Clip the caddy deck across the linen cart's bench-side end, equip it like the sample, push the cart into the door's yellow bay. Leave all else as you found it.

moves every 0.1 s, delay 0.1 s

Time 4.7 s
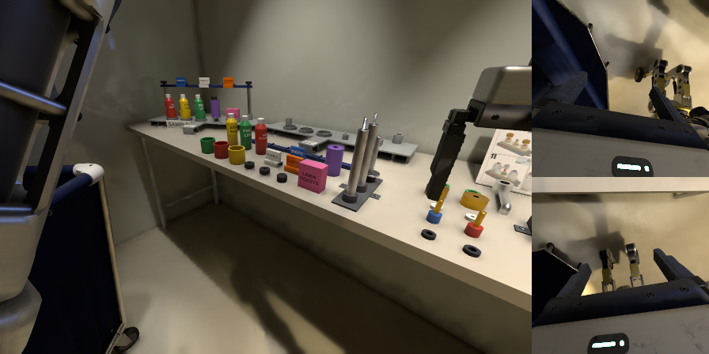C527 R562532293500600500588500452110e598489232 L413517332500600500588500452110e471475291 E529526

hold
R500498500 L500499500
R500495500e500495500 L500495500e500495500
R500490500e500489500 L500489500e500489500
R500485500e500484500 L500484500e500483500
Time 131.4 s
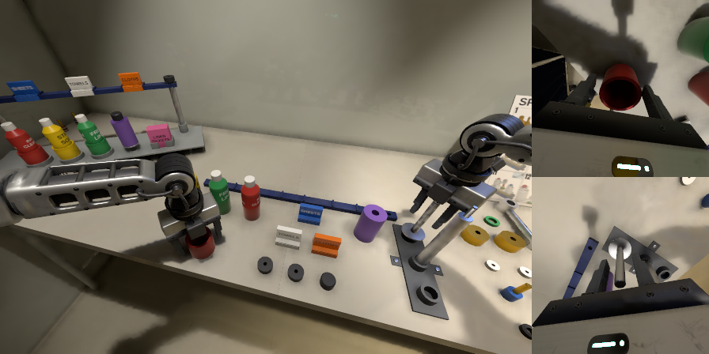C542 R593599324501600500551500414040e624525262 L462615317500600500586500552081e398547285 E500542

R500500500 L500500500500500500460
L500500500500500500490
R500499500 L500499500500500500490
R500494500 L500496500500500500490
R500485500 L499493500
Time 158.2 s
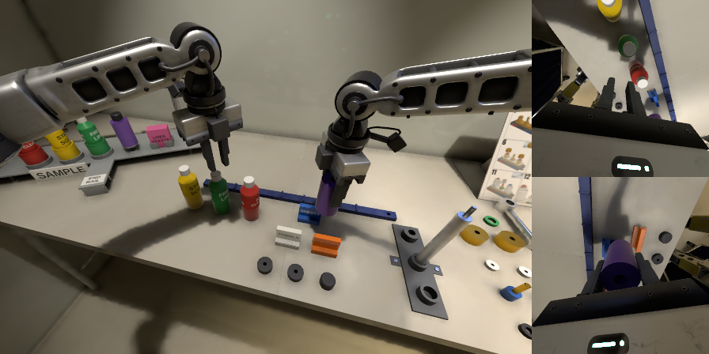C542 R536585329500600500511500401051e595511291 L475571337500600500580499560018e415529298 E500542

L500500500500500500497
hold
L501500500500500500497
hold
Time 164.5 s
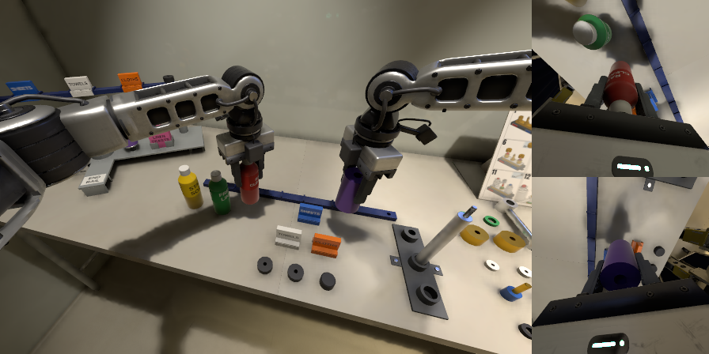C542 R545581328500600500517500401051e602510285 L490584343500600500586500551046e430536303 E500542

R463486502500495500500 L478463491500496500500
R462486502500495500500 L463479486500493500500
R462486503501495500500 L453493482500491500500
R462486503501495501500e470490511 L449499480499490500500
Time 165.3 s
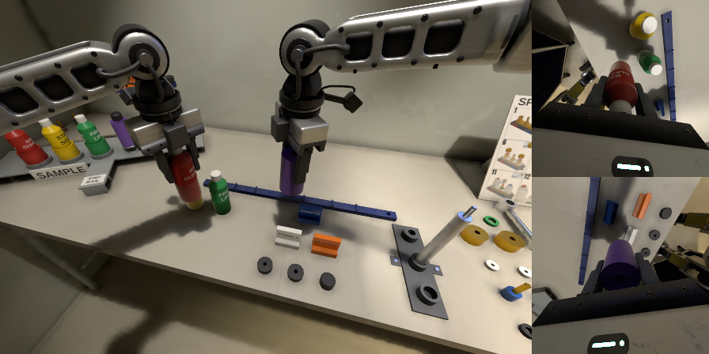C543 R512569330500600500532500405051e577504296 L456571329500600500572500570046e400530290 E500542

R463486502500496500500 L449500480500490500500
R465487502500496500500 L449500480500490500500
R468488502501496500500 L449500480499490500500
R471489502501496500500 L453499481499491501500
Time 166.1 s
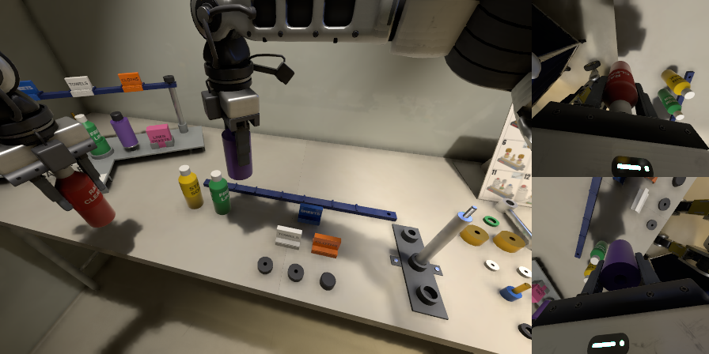C542 R487560332500600500542500409051e552503299 L417571314501600500551500586046e376531258 E500542

R499499500
hold
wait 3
B500500501
B500500505
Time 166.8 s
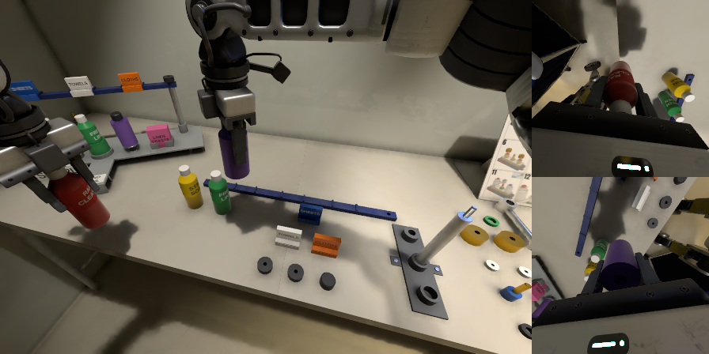C543 R486560332500600500542500409051e550503299 L416571313500600500550500586046e375531256 E500542

L500500500 B500500511
B500500518
B500500523
B500500528
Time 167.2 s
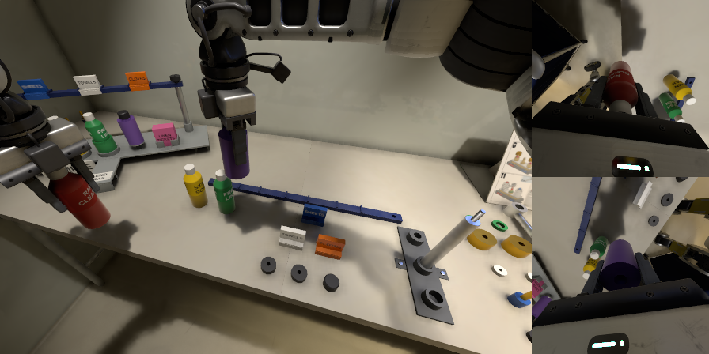C543 R486560332499600500542500409051e550503299 L416571314500600500550500586046e375531256 E500542

R499499500 B500500534
B500500540
L499499499 B500500545
B500500549
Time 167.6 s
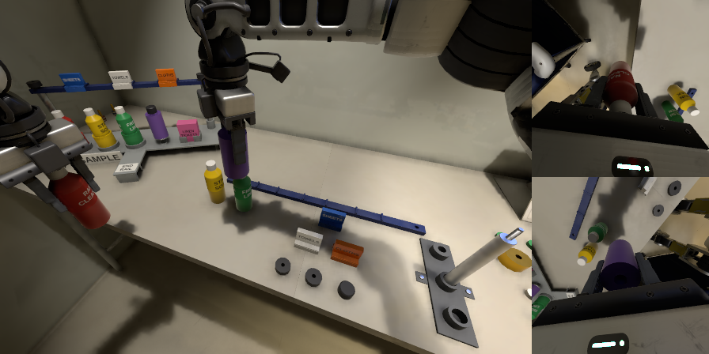C543 R486560332500600500542500409051e550503299 L416571313500600500550500586046e375531256 E500542

B500500554
B500500558
B500500562
R499500499 B500500566
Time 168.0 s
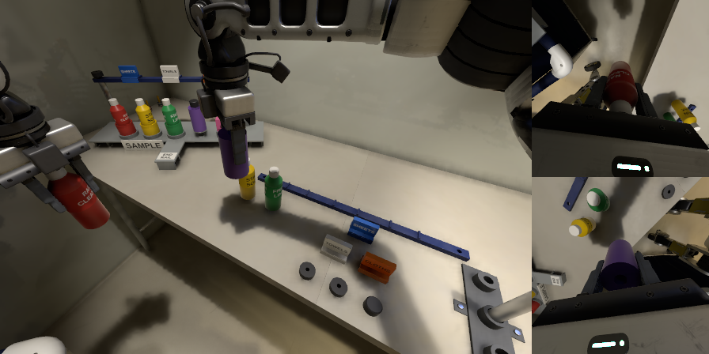C543 R486560332500600500542500409051e550503299 L415571313500600500550500586046e375531255 E500542

R499500499500499500500 B500500570
B500500573
B500500576
L500499499 B500500578
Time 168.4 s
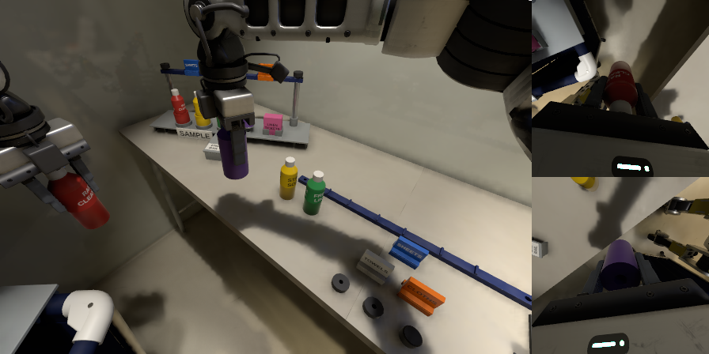C543 R485560332500600500543500410051e547503300 L415571313500600500550500586046e374531252 E500542

B500500580
B500500582
B500500583
B500500584
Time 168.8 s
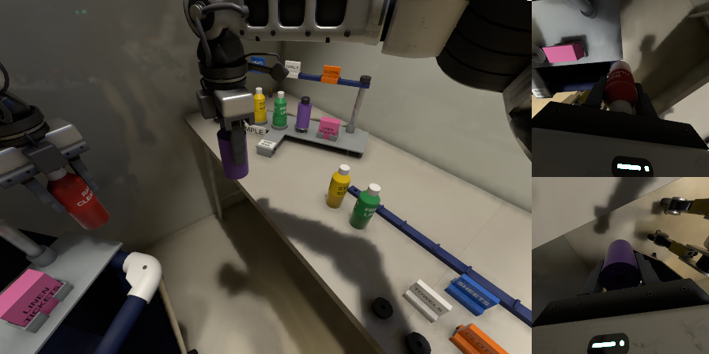C543 R485560332500600500543500410051e550503299 L415571313500600500550500586046e375531255 E500542

B500500584
B500500584
B500500583
B500500583
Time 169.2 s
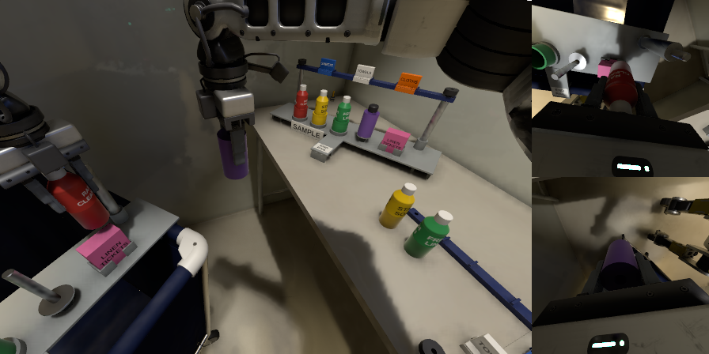C543 R485560332500600500543500410051e550503299 L415571313500600500550500586046e375531255 E500542

B500500582
B500500580
B500500577
B500500575
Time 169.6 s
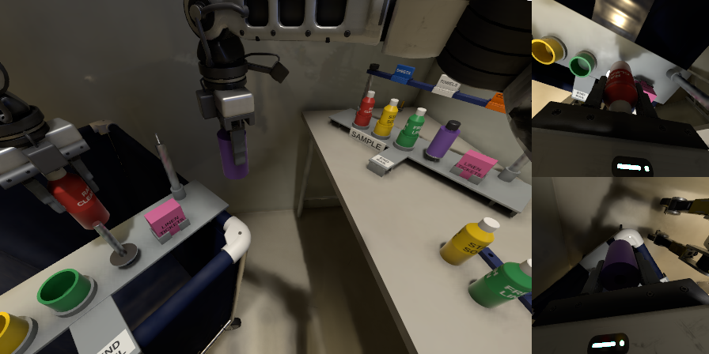C543 R485560332500600500543500410051e550503299 L415571313500600500550500586046e375531255 E500542

B500500572
B500500569
B500500566
R501499500 B500500562
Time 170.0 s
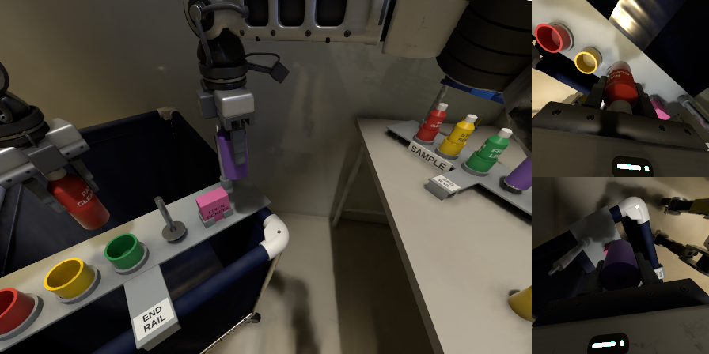C543 R485560332500600500543500410051e550503299 L415571313500600500550500586046e375531255 E500542

B500500558
B500500554
B500500549
B500500543
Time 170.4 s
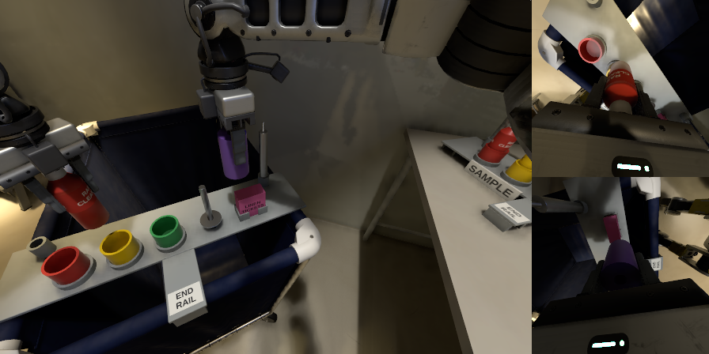C543 R486560332500600500543500410051e550503299 L415571313500600500550500586046e375531255 E500542

L501499501 B500500538
B500500533
B500500528
R501500500500501500500 B500500522
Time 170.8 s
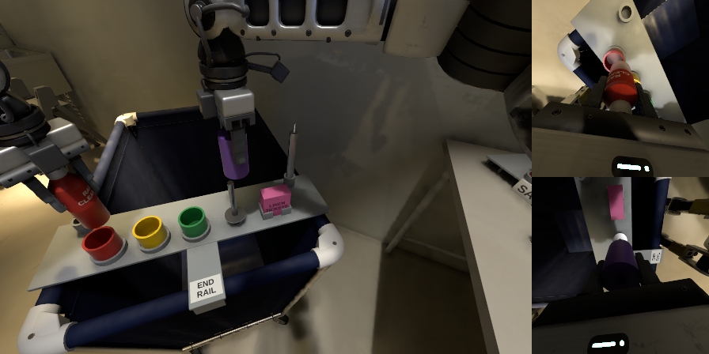C542 R486560332500600500543500410051e550503299 L416571313500600500550500586046e375531256 E500542

B500500516
L501500500 B500500511
R501499500
hold
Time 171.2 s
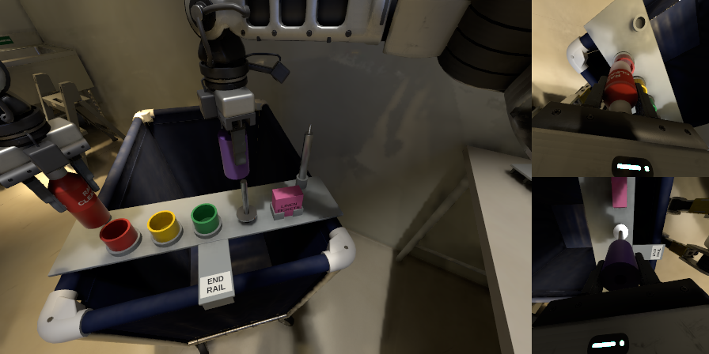C542 R486560332500600500542500409051e550503299 L416571313500600500550500586046e375531256 E500542

hold
L500499500
hold
hold
R504501500500501500500 L503502502
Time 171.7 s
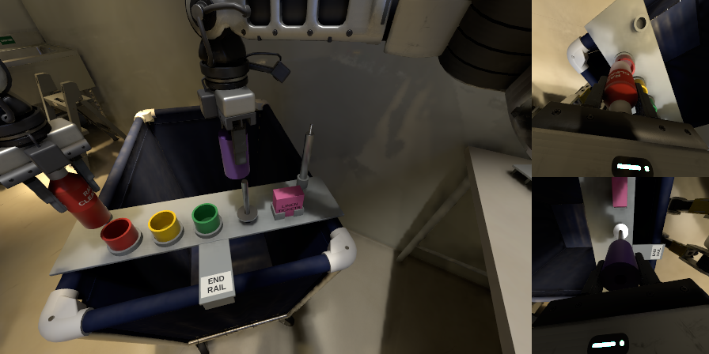C542 R486560332500600500542500409051e550503299 L416571314500600500550500586046e375531256 E500542

R507502500500502500500 L506505503500501500500
R508504501 L507510504500502500500
R506506501500501500500 L507514505500502500500
R504508500 L504514503
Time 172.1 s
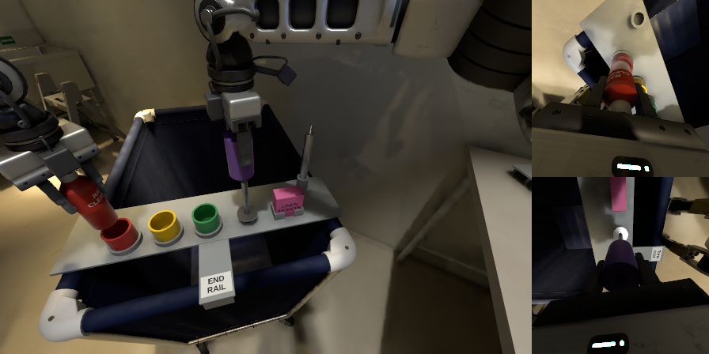C542 R489561332500600500541500409051e553504299 L418575315500600500552500586046e376532257 E500542

R502508500 L501510501
R501505500 L500505500
hold
R500500500
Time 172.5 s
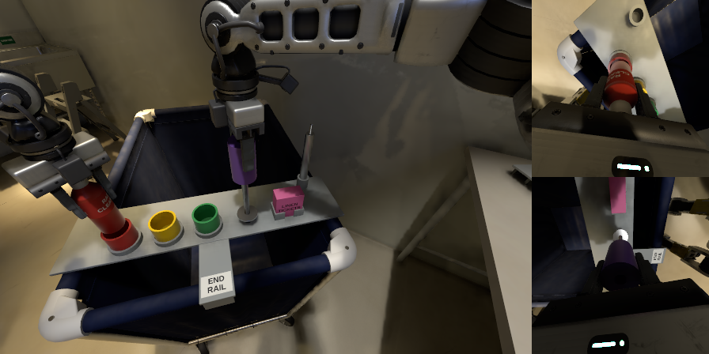C542 R489564332500600500540500408051e554505300 L419579316500600500552500585046e376533258 E500542

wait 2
R499502499 L500502499
R499506499500501500500 L501505499
R499507499 L501506499
R500506499 L501505499
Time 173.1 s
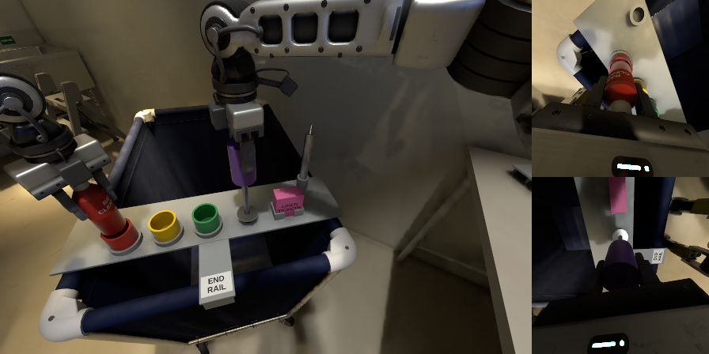C542 R489565332500600500539500408051e554506300 L419580315500600500552500585046e376533258 E500542

R500506499 L500505499
R500505500 L500504500
L500502500
hold
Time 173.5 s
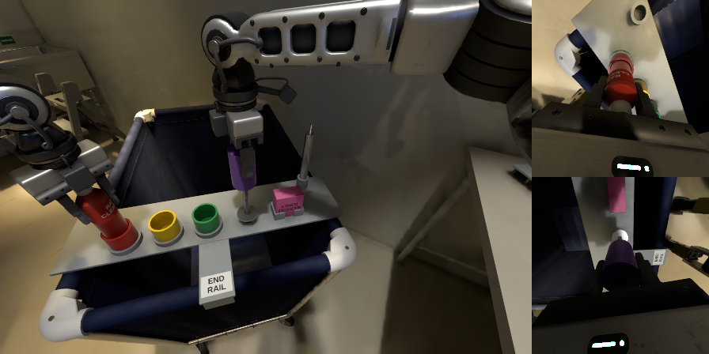C542 R489568332500600500539500408051e554507300 L419583315500600500552500585046e376534258 E500542

hold
R500505500 L500503500
R500512500 L500507500
R500521500 L500509500
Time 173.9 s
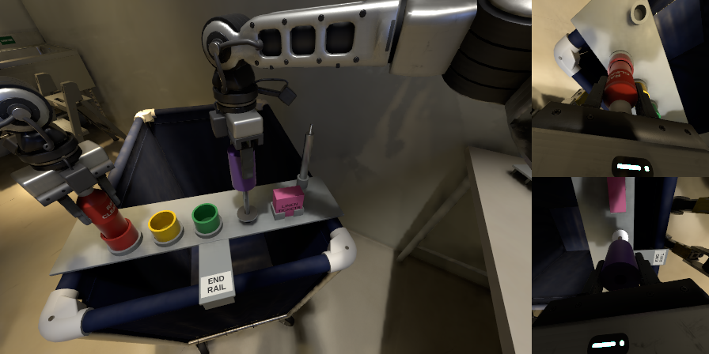C542 R489569332500600500539500408051e554507301 L419583315500600500552500585046e376534258 E500542

R501528500 L500510500
R500533499 L500513500
R500534500 L500515500
R500531500 L500513500501501500500
